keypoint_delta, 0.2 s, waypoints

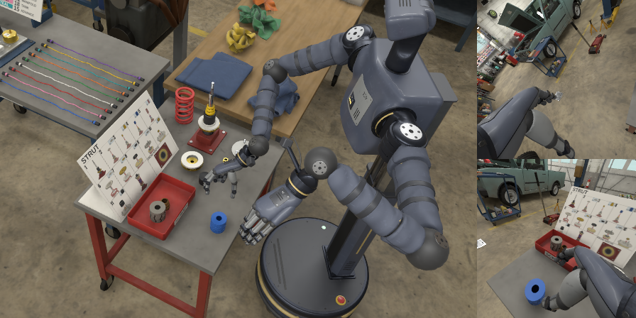R 91 1360 1004, -7 88 -47, -99 0 14, 75, tips 15 2 125, 24 91 125, 6 92 125, -10 40 66, -21 39 60. L 172 961 625, 0 100 0, 87 0 50, 96, tips 15 12 123, 21 -106 124, 4 -106 125, -13 -107 122, -28 -104 102. Base. Camera 1512, 9 76 65, 99 -11 0

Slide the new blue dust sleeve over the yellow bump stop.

R501533467513500504503499491t500500500i500500500m500501500r500500500l500500500 L500500500 B500500500
